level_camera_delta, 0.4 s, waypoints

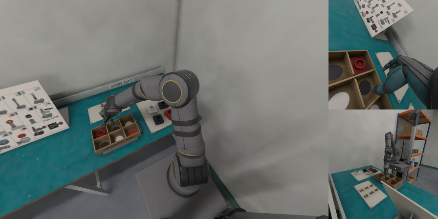R -304 590 376, -1 100 -5, -84 2 55, 32, tips 12 9 105, 13 70 105, 5 37 62. Base. Camera 1485, 0 79 61, 100 0 0

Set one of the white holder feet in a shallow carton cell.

R583500556502558498501t500500500i500500500m500500501 B500500500
